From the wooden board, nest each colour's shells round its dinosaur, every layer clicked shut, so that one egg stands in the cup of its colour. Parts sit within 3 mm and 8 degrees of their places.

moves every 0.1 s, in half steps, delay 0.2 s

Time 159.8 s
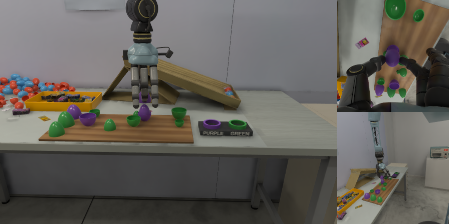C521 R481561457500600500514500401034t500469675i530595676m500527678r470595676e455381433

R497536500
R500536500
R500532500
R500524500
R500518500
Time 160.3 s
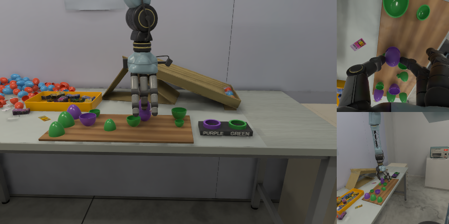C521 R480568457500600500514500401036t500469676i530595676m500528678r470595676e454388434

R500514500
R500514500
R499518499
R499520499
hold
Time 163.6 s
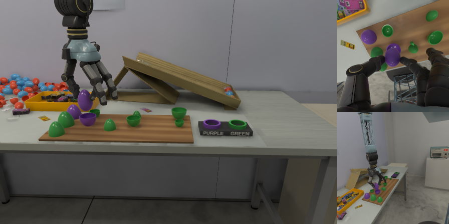C521 R432558446500600500593500463038t500467676i530595676m500529678r470595676e433373436

R502548496
R501540499
R500528500
R499518501
R499508499
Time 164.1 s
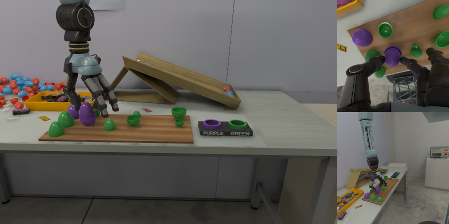C521 R433568445500600499593500464038t500467676i530595676m500529678r470595676e433384437

hold
hold
R500502500
hold
Rt500503499m500495499
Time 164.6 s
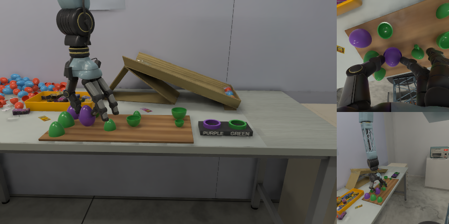C521 R433571445500600500593500464038t500467676i530595676m500529678r470595676e433386437

R500500500t500499500m500499500
Rm500501500
Rt500499500
R500500500t500499500m500501500
R500498500t500498500m500501500
R500492500t500495500i500502499m500505500r500502499
R500484500t500492500i500514492m500509500r500515492
R499468501t500497500i500517491m500503500r500520489
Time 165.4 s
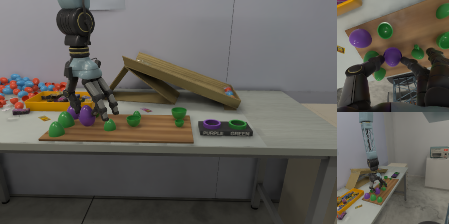C521 R433571445500600500593500464042t500466676i530595676m500531678r470595676e433386437

R496448504500494500500t500496500i500517490m500504500r500520488
R484444518501482501500t500497500i500516489m500503500r500515490
R469464531500462500500i500512491r500511492
R451486550500442500500i500509493r500507494
R435496565499426499500i500506496
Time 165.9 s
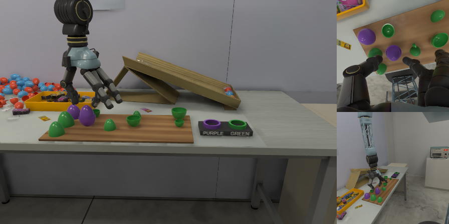C521 R431561447500600500595500468055t500460676i530614665m500538678r470617663e432377436

R433504566499422499500r500503497
R441514560500430500500r500504496
R458520543500448500500e473530500
R478518526500470500500r500505496e493524501
R490512512503486500500r500503497
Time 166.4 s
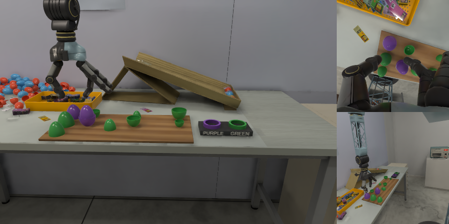C521 R417561461500600500597500526058t500458676i530624657m500540678r470621660e415379436

R496506504r500504497
R497502500r500501499
hold
hold
Rr500502498
